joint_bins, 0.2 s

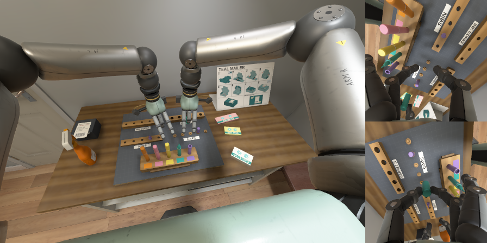R joints 111 23 -116 96 -70 19 -8, 541 -115 223, -3 1 -100, -98 17 3, 12, tips 0 -15 144, 23 78 145, 0 15 146, -23 83 144. L joints 107 11 -113 86 -71 22 5, 546 29 213, -7 -3 -100, 93 35 -7, 30, tips 0 25 145, 23 -102 129, 0 -23 147, -23 -102 129. Torso joints 841. Base. Camera 132 -14 713, 62 -11 -78, -17 -98 0

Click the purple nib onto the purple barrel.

128 128 138 154 127 121 146 0 128 128 128 128 128 128 128 128 128 128 128 128 121 132 119 115 133 127 112 58 128 128 128 128 128 128 128 128 128 128 128 128 128 128 128 128
